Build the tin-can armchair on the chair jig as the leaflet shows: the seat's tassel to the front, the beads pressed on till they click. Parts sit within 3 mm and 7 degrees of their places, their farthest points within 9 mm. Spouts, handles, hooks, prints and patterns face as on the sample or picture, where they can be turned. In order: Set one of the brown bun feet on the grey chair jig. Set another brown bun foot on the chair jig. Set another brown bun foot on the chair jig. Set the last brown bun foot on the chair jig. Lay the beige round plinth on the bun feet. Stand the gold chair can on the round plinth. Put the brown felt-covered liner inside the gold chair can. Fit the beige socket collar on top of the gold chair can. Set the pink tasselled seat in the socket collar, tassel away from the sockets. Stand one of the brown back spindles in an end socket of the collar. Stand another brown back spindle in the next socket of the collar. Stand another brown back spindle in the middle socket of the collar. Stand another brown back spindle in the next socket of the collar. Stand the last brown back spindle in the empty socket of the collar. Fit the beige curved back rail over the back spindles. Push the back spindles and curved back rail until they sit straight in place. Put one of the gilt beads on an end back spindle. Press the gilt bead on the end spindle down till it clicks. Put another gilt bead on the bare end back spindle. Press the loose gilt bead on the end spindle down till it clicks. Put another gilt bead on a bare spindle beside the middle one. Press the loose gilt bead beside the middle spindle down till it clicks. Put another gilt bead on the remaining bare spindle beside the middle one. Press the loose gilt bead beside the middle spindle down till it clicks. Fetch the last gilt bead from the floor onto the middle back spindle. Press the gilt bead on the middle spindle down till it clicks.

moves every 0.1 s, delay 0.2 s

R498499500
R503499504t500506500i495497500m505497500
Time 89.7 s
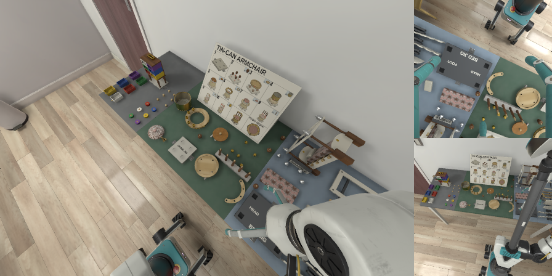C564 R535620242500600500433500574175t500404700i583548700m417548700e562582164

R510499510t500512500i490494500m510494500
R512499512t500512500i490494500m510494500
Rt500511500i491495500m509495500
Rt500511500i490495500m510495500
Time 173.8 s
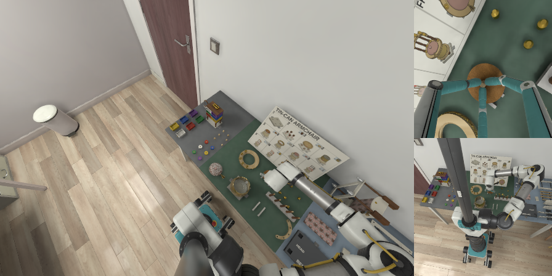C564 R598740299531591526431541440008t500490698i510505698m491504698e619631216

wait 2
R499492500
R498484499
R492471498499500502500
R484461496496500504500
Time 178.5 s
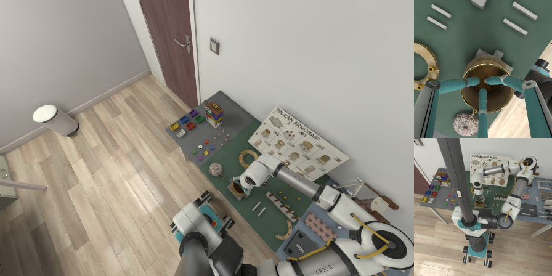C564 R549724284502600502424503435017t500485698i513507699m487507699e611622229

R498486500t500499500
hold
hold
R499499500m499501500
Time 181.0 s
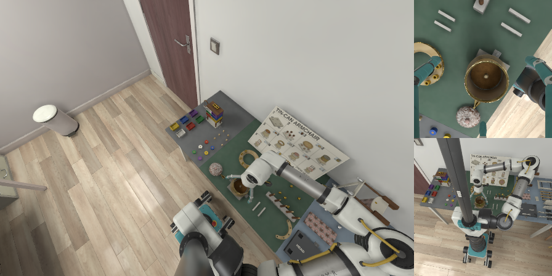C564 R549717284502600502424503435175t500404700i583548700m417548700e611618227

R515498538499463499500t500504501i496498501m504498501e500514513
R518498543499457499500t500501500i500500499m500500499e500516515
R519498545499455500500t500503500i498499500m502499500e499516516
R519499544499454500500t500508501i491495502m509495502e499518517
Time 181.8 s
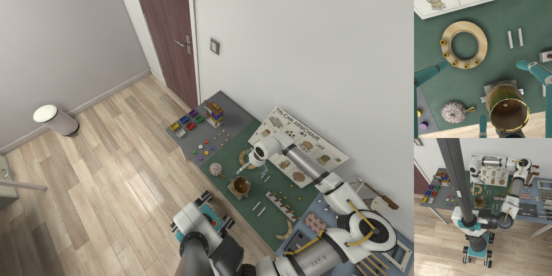C564 R561717310501600501504500400148t500419700i569540701m431540701e610628237

R516521538500454500500
R513530530500455500500
R509534522500457500500
R504531512500466500500
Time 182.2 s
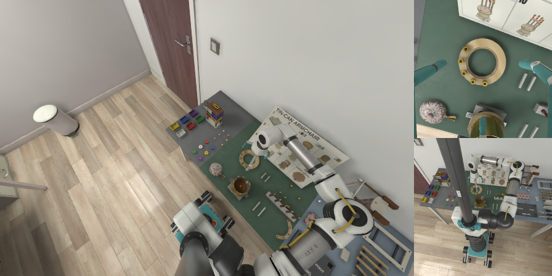C564 R568724325500600500562500422154t500416699i572542700m428542699e607639247

R501523506501476500500
R499512501501487499500
R499504500501494499500
hold
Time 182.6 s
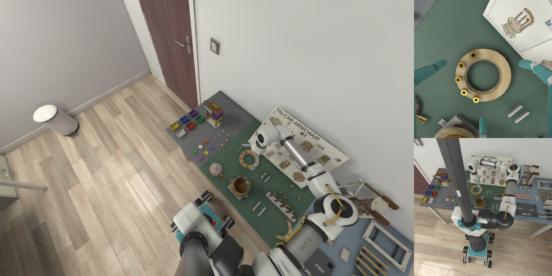C564 R569733329499600500584500445154t500416699i572542700m428542699e607645249

hold
hold
R499506500e503509500
R498513500
R499521500
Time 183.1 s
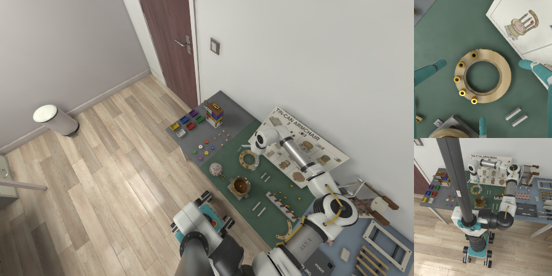C564 R570733329500600500585500448154t500416699i572542700m428542699e607646249

R499522500
R498520499
R498515500
R499508501
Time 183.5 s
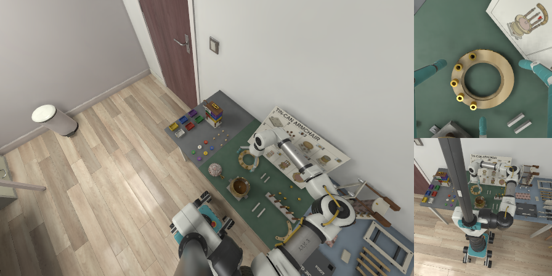C564 R568739327500600500585500448154t500416699i572542700m428542699e606649249

R499503500
hold
Rt500503500i499499500m503498500
Rt500505500i497498500m505497500
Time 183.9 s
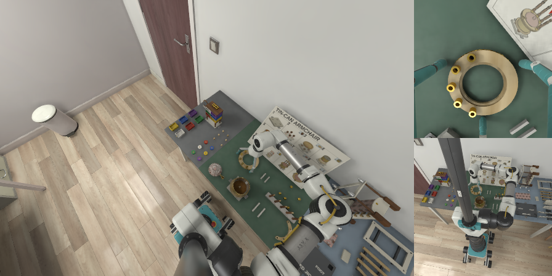C564 R568742327500600500585500448154t500416699i572542700m428542699e606650249

Rt500505500
Rt500505500i497498500m505497500
Rt500505500i497498500m505497500
Rt500505500i497498500m505497500
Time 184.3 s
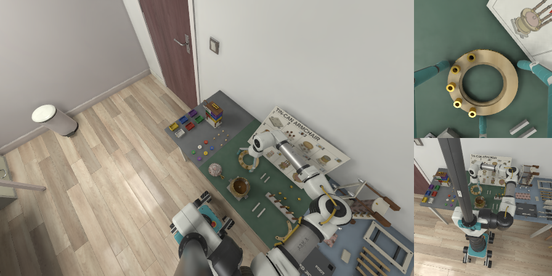C564 R568742327500600500585500448144t500422699i569540700m433539699e606650249

Rt500505500i496498500m505497500
Rt500505500i496498500m505497500
Rt500505500i496498500m505497500
Rt500501500i496498500m501500500
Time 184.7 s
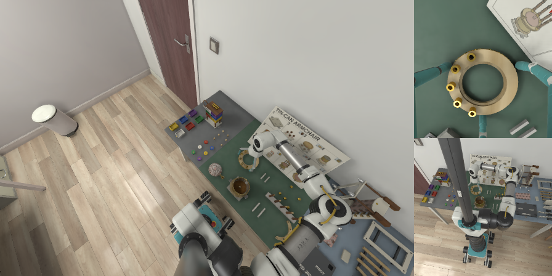C564 R568742327500600500585500448133t500428699i565538700m438536699e606650249

Rt500501500i499499500m502499501
Rt500507501i492495501m510494501
Rt500514501i485491501m518489501
Rt500517500i480489501m522487500
Rt500516500
Ri480489501
Rt500514501
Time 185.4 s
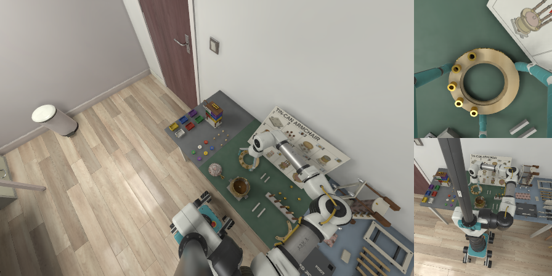C564 R568742327500600500585500448126t500432699i563536700m441534699e606650249

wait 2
R498491500
R498482500500503500500
R498470499500517500500
R497461496500532500500
R495455492500542500500
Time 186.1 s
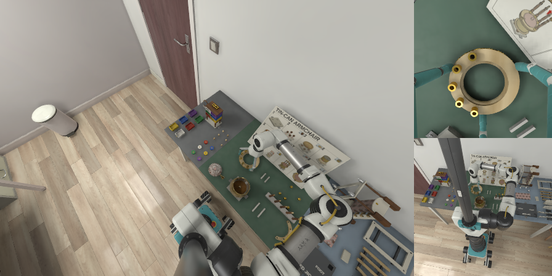C564 R568740327500600500585500447126t500432699i562536700m441534699e606649248

R493455487500545500500
R490458481500546500500e503472487
R487462476500547500500e503471485
R485468470499547500500e505474481
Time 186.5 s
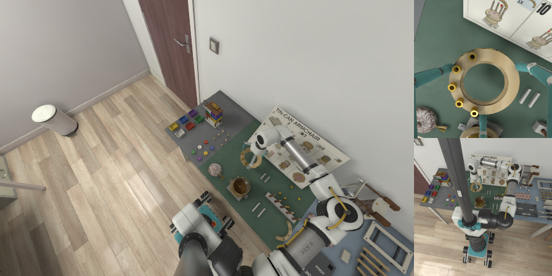C564 R567726325500600500555500416126t500432699i562536700m441534699e607641246

R483474466499547501500e505476480
R481481463499547501500i479489501m521489500
R480486460500547500500
R479491459500547500500
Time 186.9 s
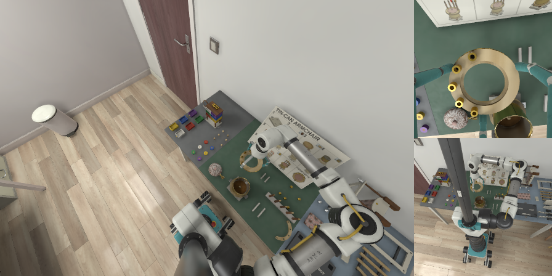C564 R563714315500600500501500400126t500432699i562536700m441534699e608631240

R479493458499547500500
R479495458499547500500e502480479
R479496459499547500500
R479498459499546500500
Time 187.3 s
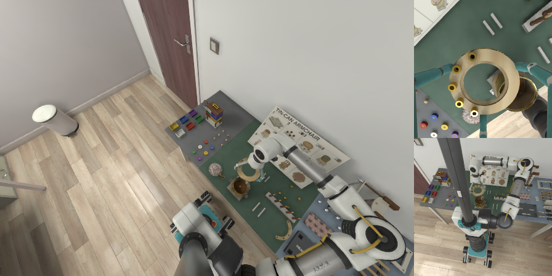C564 R556711302500600501447501415126t500432699i562537700m441535699e610624232

R480500461499544501500
R484504470500535501500
R489506480500526500500
R494505490499514500500i479490501
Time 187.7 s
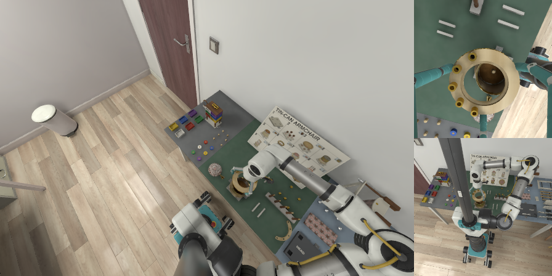C564 R549709287500600500410500456126t500432699i562537700m441535699e609616226

hold
hold
hold
R500504503499501502500
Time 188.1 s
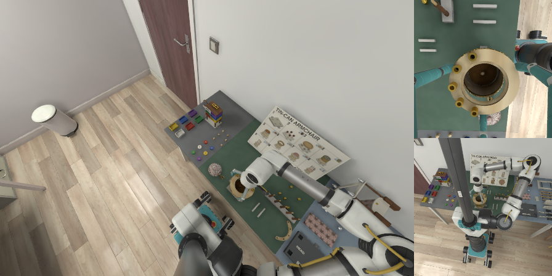C564 R546711282500600500402500478126t500432699i562537700m441535699e609614224

R502508505497502503500
R503510506496502504500
R503510504496501504500
R501508502
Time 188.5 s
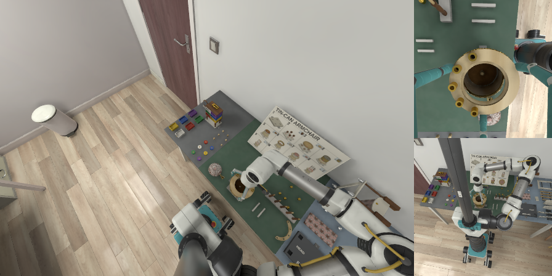C564 R547713282498600498402498479126t500432699i562537700m441535699e610616225

R499505500
R498503500
R497501499
R496501498501500499500
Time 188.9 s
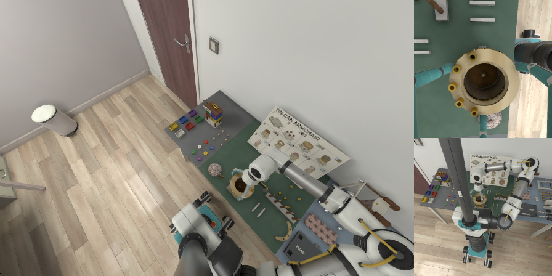C564 R547716283494600495402493480126t500432699i562537700m441535699e611620226

R496500498502500498500
R496500498502500498500
R497500499503500497500
R498501499503500497500
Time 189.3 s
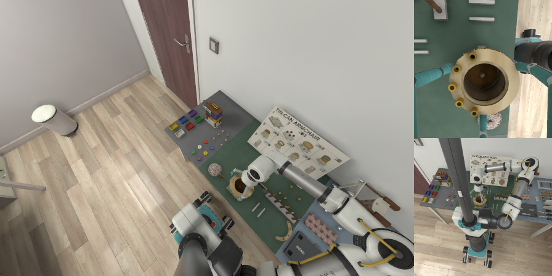C564 R546717282495600496402495480126t500432699i562537700m441535699e611620226

R498501499503500497500
R498501500
Ri478490501m521490500
R499500500500500499500
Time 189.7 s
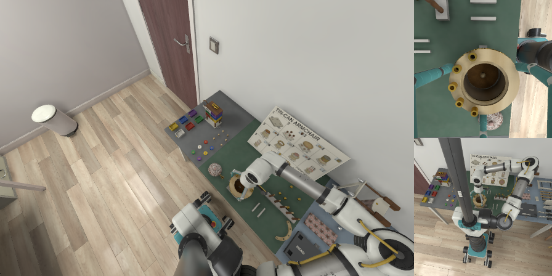C564 R546717282499600499402499480126t500432699i562537700m441535699e610618226

R499499500
hold
hold
R499501500e500500499
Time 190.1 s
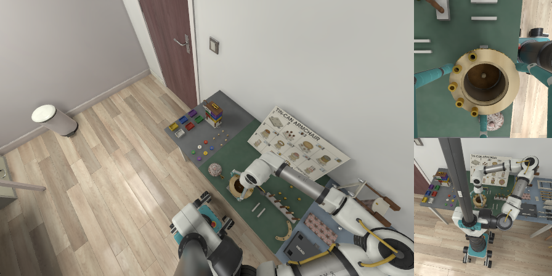C564 R546718282500600500402500480126t500433699i562538700m441535699e609618227

R499502500t500510501i484492502m516492501e500499499
R498502500t500503501i495497501m505497501
Rt500499500i501500500m499500500
Rt500499500i501501500m499501500
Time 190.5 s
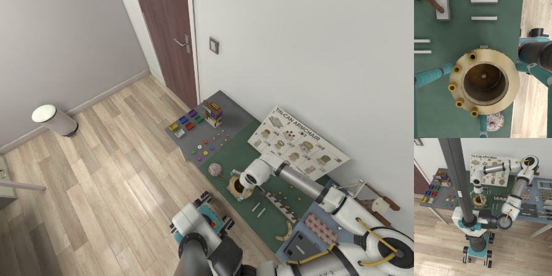C564 R547719283500600500402500480127t500433699i562538700m441535699e609618227

R499500500t500498500i501501500m499501500
Rt500498500i502501500m498501500
Rt500493500i504502500m495502500
Rt500491500i507503500m493503500
Ri505502500
Ri501500500
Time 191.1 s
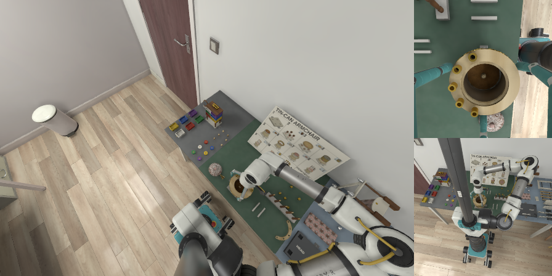C564 R547719283500600500402500480135t500428700i566539700m437537699e610618227

Ri499498500
Rm499500500
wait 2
R499492500
R498485501500498500500t500502500i498499500m503499500
R493478505500489500500t500508500i493496500m507496500
